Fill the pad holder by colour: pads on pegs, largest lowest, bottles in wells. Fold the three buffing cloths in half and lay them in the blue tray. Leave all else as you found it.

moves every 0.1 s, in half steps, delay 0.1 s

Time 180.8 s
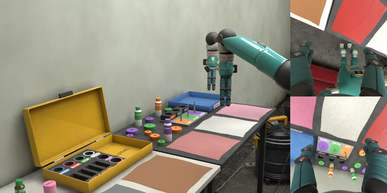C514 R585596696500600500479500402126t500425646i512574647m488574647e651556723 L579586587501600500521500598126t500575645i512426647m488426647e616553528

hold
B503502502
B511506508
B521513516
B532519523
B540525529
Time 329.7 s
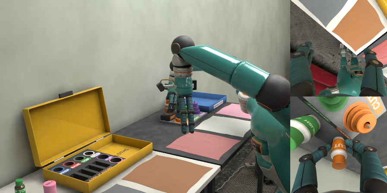C514 R530629704483599497519500402036t500472645i512524646m488527647e614574712 L530586517501600500490500600126t500575645i512426647m488426647e584553472

hold
hold
R500498500
R500486500
R499468502
R500450500
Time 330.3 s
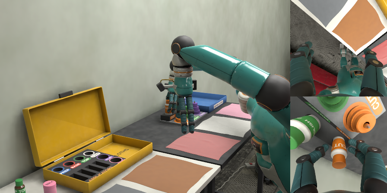C514 R530628704483598497519500402050t500466645i512532646m488533647e614574712 L530586517501600500490500600126t500575645i512426647m488426647e584553472

R501436498
R503426495e486508502
R506424487500498500500
R511446479502486496500t500504500i500497500m500497500
R514476471504474493500t500502500i500499500m500498500
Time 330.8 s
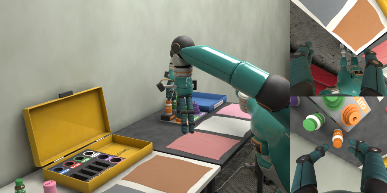C514 R530611703483598497520500402050t500466645i512532646m488533647e611575712 L530586517501600500490500600126t500575645i512426647m488426647e584553472

R518494464504468493500t500505499i500496500m500496499
R521500459503466495500t500499500i500500501m500499500
R522502455503466495500t500499500
R524502456505468494500i500501500m500501500
R525502454505468494500
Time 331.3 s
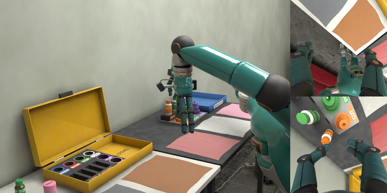C514 R536608693489599496546501411045t500468645i512531647m488530647e610575712 L530586517501600500490500600126t500575645i512426647m488426647e584553472

R523500454504468493500
R522500457504468493500
R521502459503468495500
R520502461503472495500
R518500464503476495500
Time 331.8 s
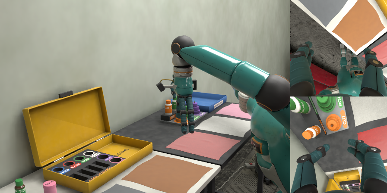C514 R542608681495600498571502429046t500468645i512531647m488531646e608575712 L530586517501600500490500600126t500575645i512426647m488426647e584553472

R514500471503480495500
R512500477502482496500
R510500480499486497500
R508500484499490497500
R504500493501494498500
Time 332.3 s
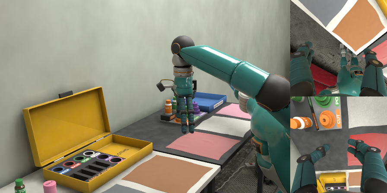C514 R546608674499600500583500443046t500468645i512531647m488531646e605575712 L530586517501600500490500600126t500575645i512426647m488426647e584553472

hold
R500500500
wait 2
R498500499 B500500499
R497500496 B500500498
R496500496500498500500 B500500497
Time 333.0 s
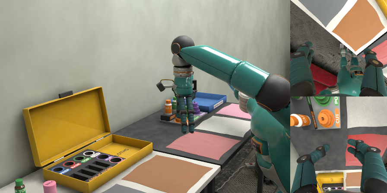C514 R547608673500600500584500446046t500468645i512531647m488531646e604576712 L530586517501600500491500600126t500575645i512426647m488426647e584553472

R494502495 B500500495
R492502494500498500500 B500501494
R491500491500496500500 B500501492
R488498487500496500500 B500501491
R487500487500496500500 B500501490
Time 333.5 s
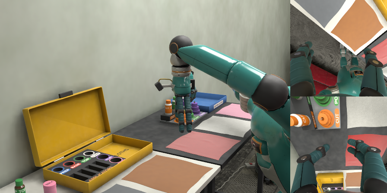C514 R547608673500600500584500446046t500468645i512531647m488531646e604576712 L529586519501600500493500600126t500575645i512426647m488426647e582553473

R485500486500496500500 B500501489
R485500486500496500500 B501501487
R484500483500494500500 B501502486
R480500481500494500500 B500502485
R479500479500494500500 B500502484
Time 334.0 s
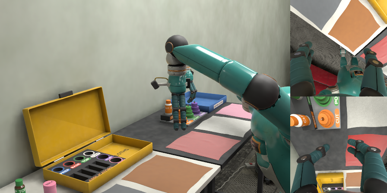C514 R547608673501600500584500446046t500468645i512531647m488531646e603578712 L525586524501600500498500600126t500575645i512426647m488426647e577553476

R479500479500492500500 B500502483
R478500478500492500500e469500491 B501502482
R476500477500492500500 B501501481
R474500476499492502500 B501502480
R474502476500492500500 B500502479
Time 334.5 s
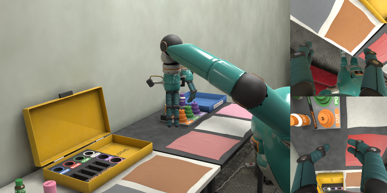C514 R546608673501600500584500446046t500468645i512531647m488531646e602579712 L522586532501600500504500600126t500575645i512426647m488426647e570553480

R474500471500492500500 B500502479
R474498471500492500500 B500502478
R473500473500490500500 B501503477
R471500472499490502500 B501503477
R469500469499490502500 B501502477
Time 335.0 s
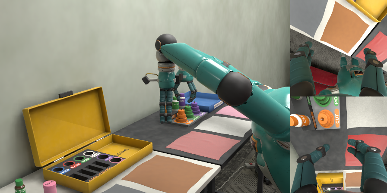C514 R547608673501600500584499446046t500468645i512531647m488531646e602580711 L518586542501600500513500599126t500575645i512426647m488426647e562553485

R469500469500490500500 B501502476
R470500471500492500500 B501502475
R471500470500492500500 B500503475
R471500468500490500500 B500503475
R471500468500490500500 B501503475
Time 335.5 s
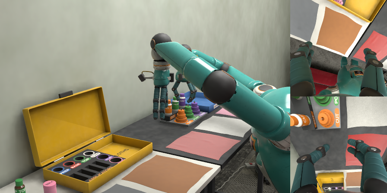C514 R547608673500600500584499446046t500468645i512531647m488531646e602581710 L515586553501600500522500598126t500575645i512426647m488426647e553553492

R470500471500490500500 B501502475
R468502470500490500500 B501502475
R471500470500490500500 B501503476
R471500470502490501500 B500503476
R469500469500490500500 B500502476
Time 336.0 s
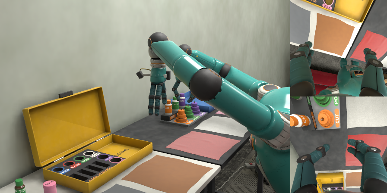C514 R547608673501600500584499446046t500468645i512531647m488531646e603582708 L512586564501600500531500595126t500575645i512426647m488426647e545553500

R472500470499490502500 B501502476
R471500472499490502500 B501503476
R471500472500490500500 B501503477
R472500470500492500500 B500502478
R475500474500492500500 B500502479
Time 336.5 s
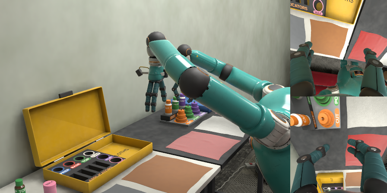C514 R547608673501600500584499446046t500468645i512531647m488531646e605582705 L511586574501600500539500592126t500575645i512426647m488426647e538553509

R476500477500492500500 B501502479
R475500474500492500500 B501502480
R476502477500492500500 B501502481
R479500479500494500500 B500502482
R479498479501494503500 B500502483
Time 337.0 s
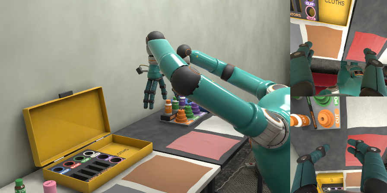C514 R547608673501600500584499446046t500468645i512531647m488531646e607582703 L511586584501600500546500589126t500575645i512426647m488426647e532553516

R480500481502494501500 B500502485
R482500482500494500500 B501501486
R484500483500494500500 B501501486
R485500486500494500500 B500501487
R487500487500496500500 B500501489
